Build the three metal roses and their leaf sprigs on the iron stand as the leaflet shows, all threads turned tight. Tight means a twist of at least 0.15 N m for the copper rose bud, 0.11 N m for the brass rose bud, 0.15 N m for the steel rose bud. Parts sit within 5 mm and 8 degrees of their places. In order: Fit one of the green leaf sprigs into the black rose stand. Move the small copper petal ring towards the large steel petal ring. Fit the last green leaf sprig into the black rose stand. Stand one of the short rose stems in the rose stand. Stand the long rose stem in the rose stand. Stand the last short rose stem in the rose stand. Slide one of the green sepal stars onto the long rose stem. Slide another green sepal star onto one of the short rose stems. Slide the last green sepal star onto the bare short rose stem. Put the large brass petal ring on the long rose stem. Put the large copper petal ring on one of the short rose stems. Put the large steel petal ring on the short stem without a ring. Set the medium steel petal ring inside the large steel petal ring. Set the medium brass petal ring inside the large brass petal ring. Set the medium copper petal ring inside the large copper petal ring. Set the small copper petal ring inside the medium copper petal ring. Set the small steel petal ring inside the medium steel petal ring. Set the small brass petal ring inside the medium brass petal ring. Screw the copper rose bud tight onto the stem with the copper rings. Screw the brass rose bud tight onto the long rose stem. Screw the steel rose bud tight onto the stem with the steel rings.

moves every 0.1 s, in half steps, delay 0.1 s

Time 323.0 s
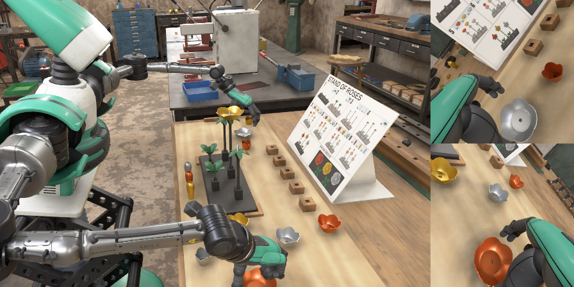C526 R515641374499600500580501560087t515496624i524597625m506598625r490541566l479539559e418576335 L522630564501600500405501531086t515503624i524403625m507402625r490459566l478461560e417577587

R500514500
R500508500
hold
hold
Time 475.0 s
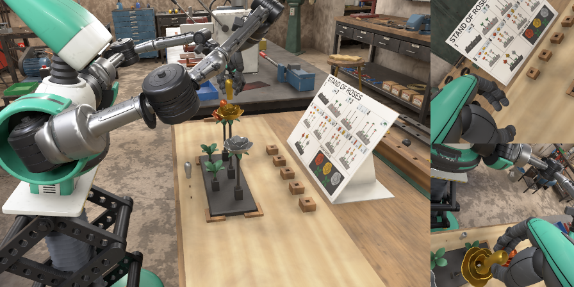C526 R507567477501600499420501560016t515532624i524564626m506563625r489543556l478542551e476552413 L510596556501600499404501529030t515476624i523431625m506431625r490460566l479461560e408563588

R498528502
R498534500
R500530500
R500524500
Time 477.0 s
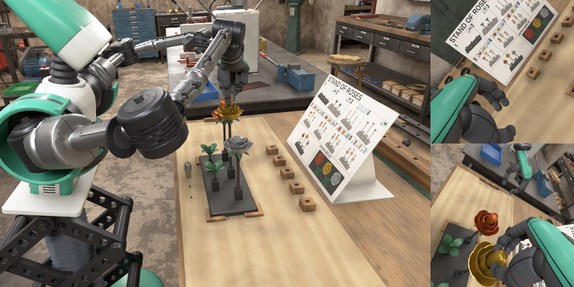C526 R506578478500600499531501595016t516532624i524564626m506563625r489543556l478542551e470552379 L510596556501600499404501529030t515476624i523431625m506431625r490460566l479461560e408563588

R500502502502604500500e470438495
R500502502500604500500
R500502502498604500500
R500502500498604498500
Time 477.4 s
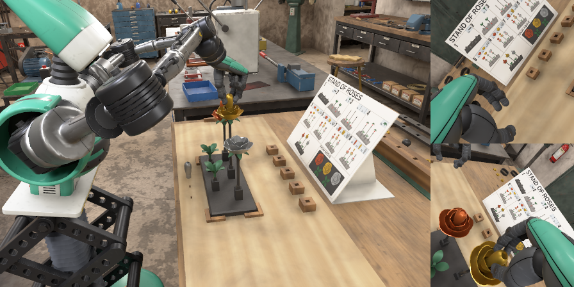C526 R506578478499600500587501550016t516532624i524564626m506563625r489543556l478542551e465540382 L510595556501600499404501529030t515476624i523431625m506431625r490460566l479461560e408563588

R500502500500604498500e490444573
R500502500500606500500
R500502500498606500500
R502502500498604500500e495472602
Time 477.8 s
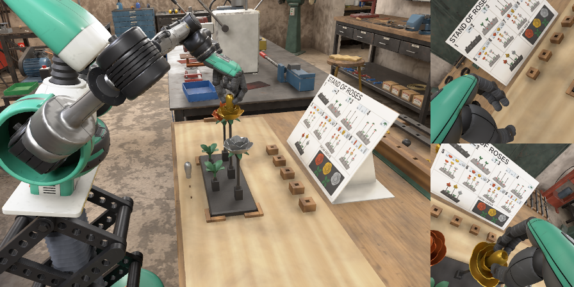C526 R506578478500600500598500478016t516532624i524564626m506563625r489543556l478542551e464531398 L510595556501600499404501529030t515476624i523431625m506431625r490460566l479461560e408563588

R500502500498604500500
R500502500498604502500e495496600
R500504500498604502500e491502600
R500504500498604502500e487508595
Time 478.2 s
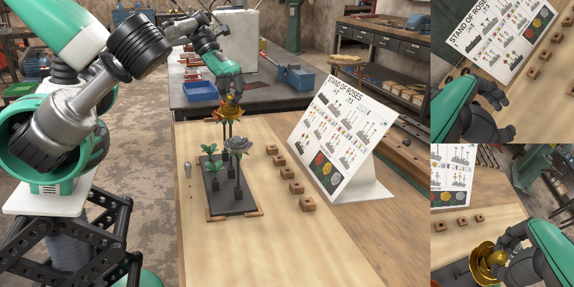C526 R506578477500600500558500418016t516532624i524564626m506563625r489543556l478542551e462529418 L510596556501600499404501529030t515476624i523431625m506431625r490460566l479461560e408563588

R498504500498596502500e472498593
R498506500498588502500e455492598
R498502502500566500500e455492582
R500500502500534498500
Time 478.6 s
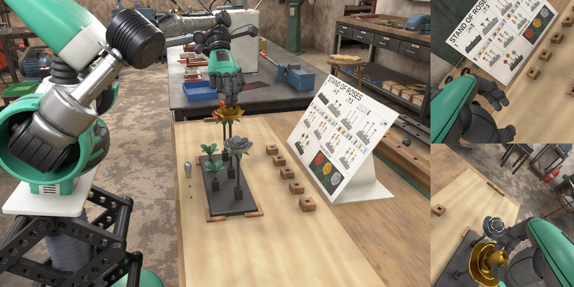C526 R506578477500600498500498400016t516532624i524564626m506563625r489543556l478542551e455528436 L510596556501600499404501529030t515476624i523431625m506431625r490460566l479461560e408563588

hold
hold
hold
hold
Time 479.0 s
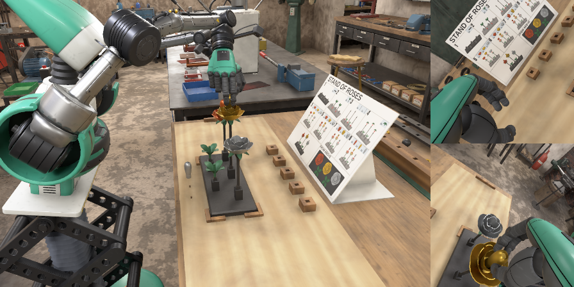C526 R506578477501600498496499400016t516532624i524564626m506563625r489543556l478542551e454528437 L510596556501600499404501529030t515476624i523431625m506431625r490460566l479461560e408563588

R498502502500498500500t501508498i499495499m500497499
R498502500500496500500t499500500i500499500m500499500
R500502500500490502500t500499500i500501500m500501500
R500502500500478502500t500499500i500502500m500502500e506496481
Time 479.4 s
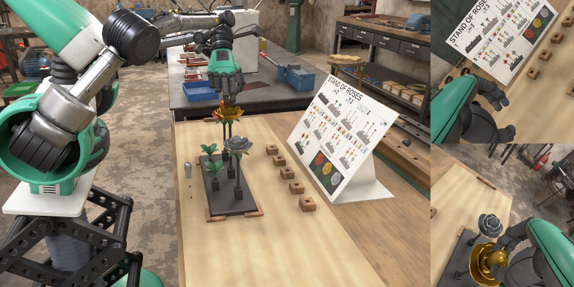C526 R506578477500600498500498400019t515530625i525564626m506563625r489543556l478542551e454527437 L510595556501600499404501529030t515476624i523431625m506431625r490460566l479461560e408563588

R500502500500444502500t500499500i500502500m500503500e516488443
R500500498500410500500t500498500i500503500m500503500e526486408
R500494498502392498500t500495499i499504499m500504500r500498504l500499503
R500494498502388498500t500496500r500499504
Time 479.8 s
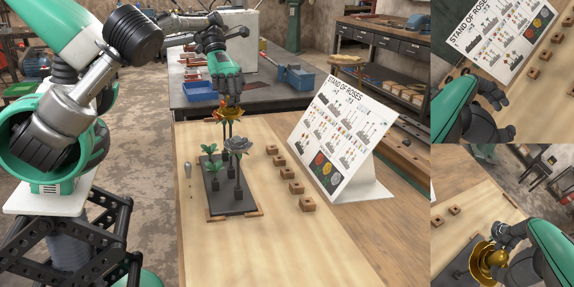C526 R506579477500600499552499415025t516528624i524568626m506567625r490542557l478541552e458525422 L510596556501600499404501529030t515476624i523431625m506431625r490460566l479461560e408563588

R498494500500388500500i499501500r500498507l501498506
R498498502500388500500r500500504e501498396
R500498500500390500500t500499500r500501503l500500503
R500498498500390500500r500500502l500500502
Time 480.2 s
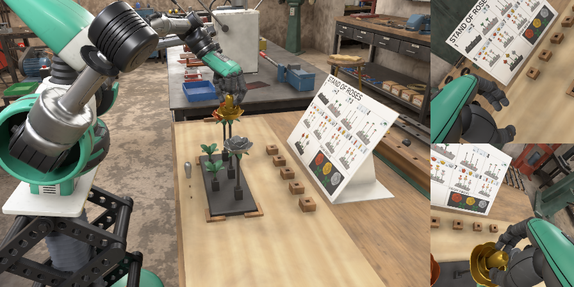C526 R506578478500600499598499478029t515525624i523569626m506569625r490542563l478539557e458524400 L510596556501600499404501529030t515476624i523431625m506431625r490460566l479461560e408563588

R500498498500388500500e511542399
R500500500502388500500
R500498500502388502500r500499501l501500501
R500500498500390502500e524570446
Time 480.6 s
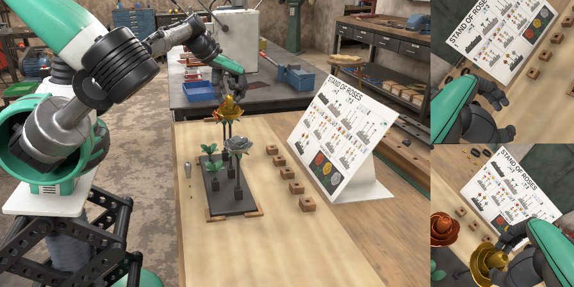C526 R506578478501600498584500555030t515525624i523569626m506569625r490541565l478539559e462535382 L510595556501600499404501529030t515476624i523431625m506431625r490460566l479461560e408563588

R502500498500390502500r500500501
R502500500502390502500r500500501
R502500500502388502500e538564516
R502500500500388502500
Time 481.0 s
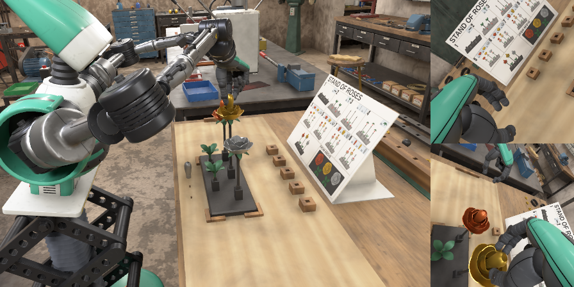C526 R506577478502600498520501598030t515525624i523569626m506569625r490540566l479539559e469548380 L510596556501600499404501529030t515476624i523431625m506431625r490460566l479461560e408563588

R500500500500388504500
R498500502500386504500e538528591
R498500502500386504500
R498498504498394504500e517502617
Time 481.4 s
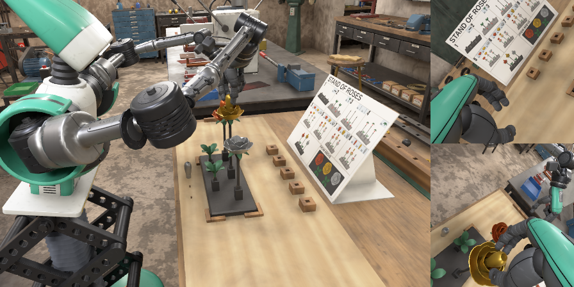C526 R506577477502600500443501582030t515525624i523569626m506569625r490540566l479539559e476554396 L510595556501600499404501529030t515476624i523431625m506431625r490460566l479461560e408563588

R496502502498432504500
R498500502498472502500
hold
hold
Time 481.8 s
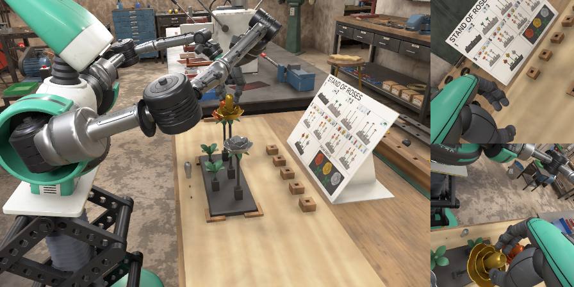C526 R506577478501600499421501561030t515525624i523569626m506569625r490540566l479539559e477555406 L510596556501600499404501529030t515476624i523431625m506431625r490460566l479461560e408563588

hold
hold
hold
hold
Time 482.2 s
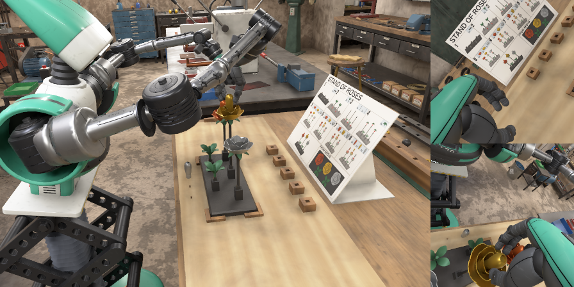C526 R506577478500600499421501562030t515525624i523569626m506569625r490540566l479539559e477555406 L510596556501600499404501529030t515476624i523431625m506431625r490460566l479461560e408563588

R498500500
hold
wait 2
R502500500t500505500i500494500m500496501
R502500500500502500500
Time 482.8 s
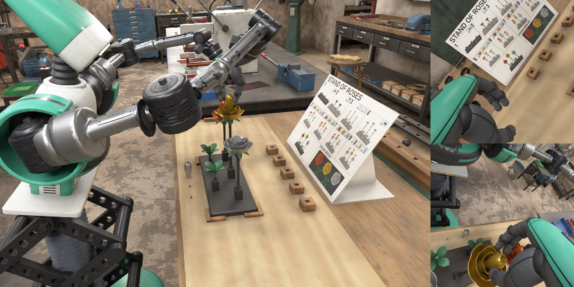C526 R506577478500600499421501562029t515525624i523569626m506569625r490540566l479539559e477555406 L510596556501600499404501529030t515476624i523431625m506431625r490460566l479461560e408563588

R500498500500504500500t500505500i500494500m500495500
R500498500500506500500t500504500i500496500m500495500
R498498500500512500500t500505499i500496499m500497499
R498500500500524500500t501516495i499491497m500493497r500500498l500500498e495492469
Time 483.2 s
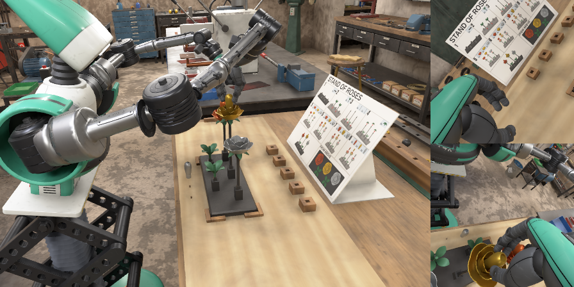C526 R506577478500600499423501564019t515529625i524563626m506563626r490540566l479539559e477555405 L510596556501600499404501529030t515476624i523431625m506431625r490460566l479461560e408563588

R498500500500556500500t503524491i498488495m499490495r500500497
R498498498500590500500t503520493i498490496m499492496r500500497l501500497
R498498498502608500500t503521493i498488496m499490496r500500497e469484398
R500498498502612498500r500500497l501501498
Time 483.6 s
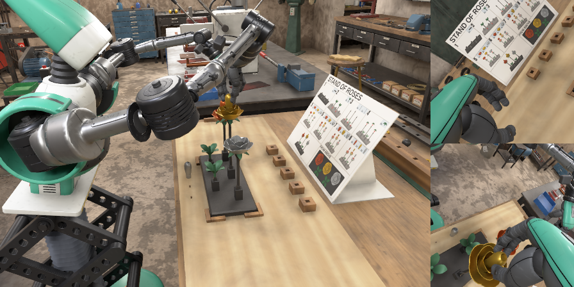C526 R506577478500600498460502592016t514531624i524562625m506562625r490540563l479539557e473552389 L510596556501600499404501529030t515476624i523431625m506431625r490460566l479461560e408563588

R500498500502614498500r500500497l500500498e456454429
R498498502502614498500t504519494m500492497r500500497l500500498
R498498502502612498500t504518494i498489497r500501497l500500498e452430477
R498498502502612500500t504517495i498490497m500493498r500501497l500501498
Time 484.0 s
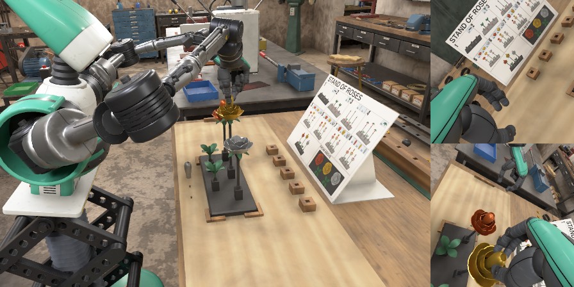C526 R506577478500600498538502592016t514531624i524562625m505561625r490540559l479540554e465541379 L510595556501600499404501529030t515476624i523431625m506431625r490460566l479461560e408563588

R498498502502612500500t503516495m500494498l500501498e459420528
R500500502500614498500t503515496r500501498
R500500500500614498500t503514496i498491497m500495498l500501499e469426577
R500500500498614498500t503513496i498492497r500502499l500501499
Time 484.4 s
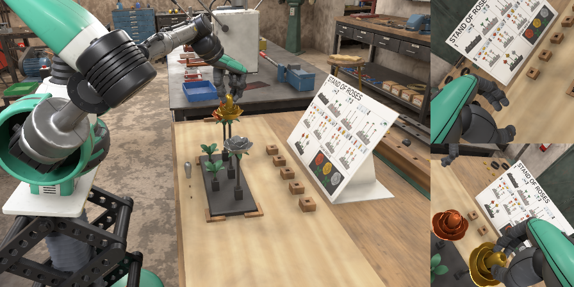C526 R506577478500600500593500537016t515531624i524562626m506561625r490541556l478541552e457526388 L510595556501600499404501529030t515476624i523431625m506431625r490460566l479461560e408563588

R500500500498614500500t503512496e480452606
R502500500498614500500t503512497i498492498e504486607
R502498500498614500500t503514496e525518601
R500500500498614500500t503516495i498490497
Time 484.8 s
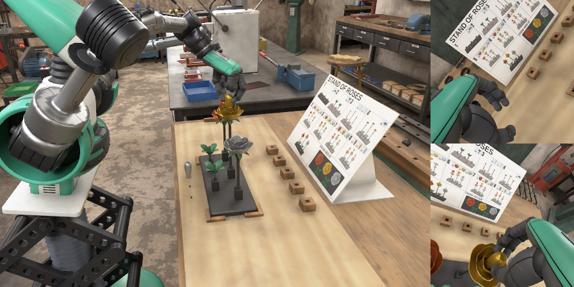C526 R506577478500600500591500459016t515530624i524562626m506561625r490543556l478542551e457522408 L510596556501600499404501529030t515476624i523431625m506431625r490460566l479461560e408563588

R498500500498614500500
R498500500498610500500t503514496i498491497
R498500500498596502500e497524586
R498502500498582502500e470504587
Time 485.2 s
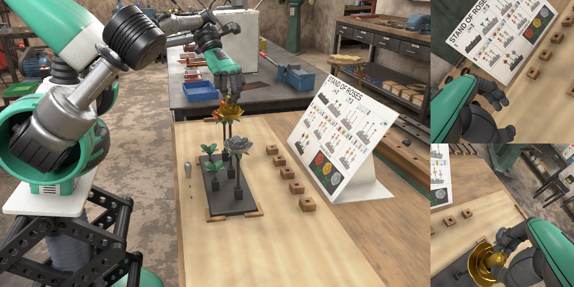C526 R506577478501600499536499407016t515531624i524562626m506561625r490543556l478542551e459528427 L510596556501600499404501529030t515476624i523431625m506431625r490460566l479461560e408563588

R498502500500572500500e452496589
R498498502500546500500e463500564
R500498502500518500500
R500500498500504500500
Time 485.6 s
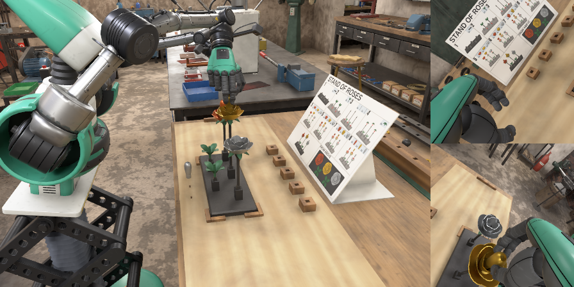C526 R506577478500600498495498400016t515530624i523562626m506561625r490543556l478542551e452527440 L510596556501600499404501529030t515476624i523431625m506431625r490460566l479461560e408563588

hold
hold
hold
R500500502500498500500t502511497i499493498m501497499
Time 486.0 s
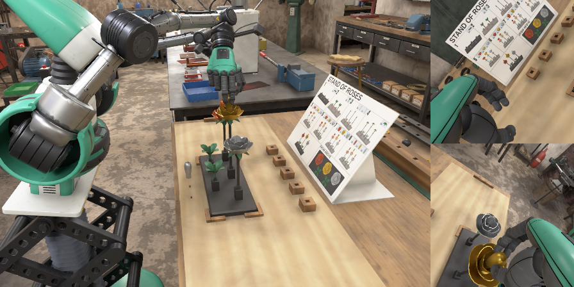C526 R506577477500600499494499400016t515531624i523562626m506561625r490543556l478542551e452527439 L510596556501600499404501529030t515476624i523431625m506431625r490460566l479461560e408563588

R500500500500494500500t501504499i500497499m500499499
R500500500500488500500t500499500i500501500m500501500e503496488
R500500500500478500500
R500502498500450502500t500498500i499502500m500502500e514486449
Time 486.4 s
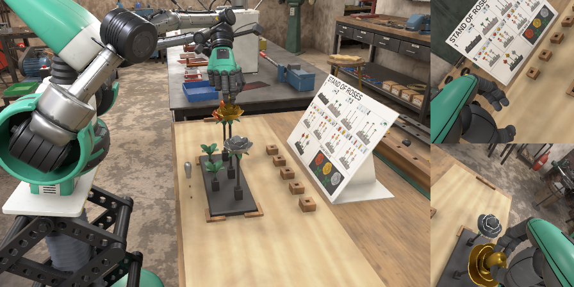C526 R506577478500600499500499400019t516529624i524563626m506562625r490543556l478542551e452526437 L510596556501600499404501529030t515476624i523431625m506431625r490460566l479461560e408563588

R500500498500418500500t500498500i500502500m500503500e528486413
R500498498500400500500t500495500i500506500m500505500r500500501l500500501e534492395
R500496500500398498500t500497500m500505500r500498504l500498504
R500498500500398500500i500503499r500499503l500499503
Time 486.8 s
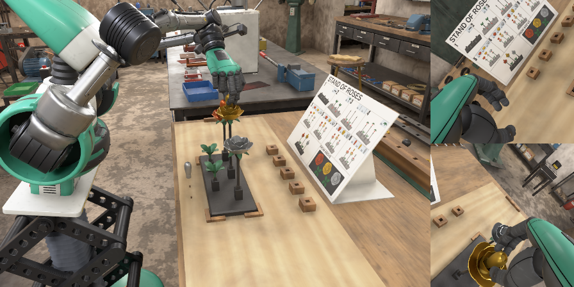C526 R506577477500600498555499417027t515525624i523568626m506566625r490543557l478542552e458524419 L510596556501600499404501529030t515476624i523431625m506431625r490460566l479461560e408563588

R498498500500398500500r500498506l501499505
R498498500502398500500e501502400
R500500500502398500500r500500504l500500503
R500500498500398500500r500500502l500500502
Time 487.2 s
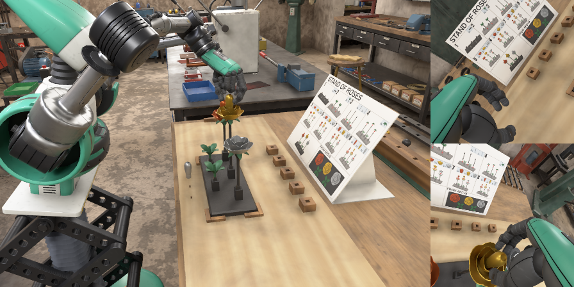C526 R506577478500600499597499475030t515525624i523569625m506569625r490540563l478540557e458524399 L510596556501600499404501529030t515476624i523431625m506431625r490460566l479461560e408563588

R500500498500398500500r500500502e512542409
R500500500500398500500
R500500500502398502500r500500501l501499501
R500502498502400502500e522566448
